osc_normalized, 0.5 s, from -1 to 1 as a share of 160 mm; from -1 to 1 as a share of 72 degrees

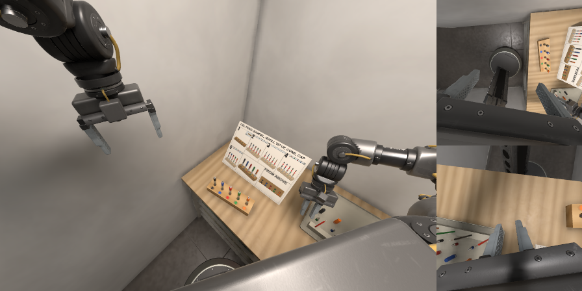R 243 -418 182, -37 28 -89, 59 81 1, 25. L 431 119 543, -8 -2 -100, 25 -97 0, 110. Base. Camera 128 -20 792, 67 -17 -72, -24 -97 0

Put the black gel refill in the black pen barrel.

[-0.285, -0.422, 0.084, -0.055, -0.165, 0.392, 0.56, 0.000, 0.000, 0.000, 0.000, 0.000, 0.000, -1.00, 0.000, 0.000, 0.000]
